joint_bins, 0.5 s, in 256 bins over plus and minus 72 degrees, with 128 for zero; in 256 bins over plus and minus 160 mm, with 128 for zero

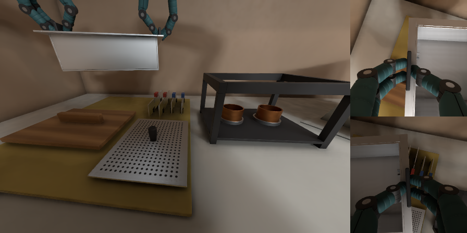R joints 122 47 -71 90 -99 90 -20, 597 -48 249, 42 0 -91, 0 -100 0, 0, tips 0 -9 145, 12 8 146, -12 8 146. L joints 123 71 -80 101 -92 80 -31, 596 194 248, 43 0 -90, 0 -100 0, 0, tips 0 8 145, 12 -8 146, -12 -8 146. Torso joints 414. Base. Camera 191 -17 175, 89 -17 -43, -19 -98 0

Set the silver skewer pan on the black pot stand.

127 142 132 150 134 128 128 0 128 128 128 128 128 128 128 128 128 133 131 131 152 129 138 159 0 128 128 128 128 128 128 128 128 128 129 128 128 128
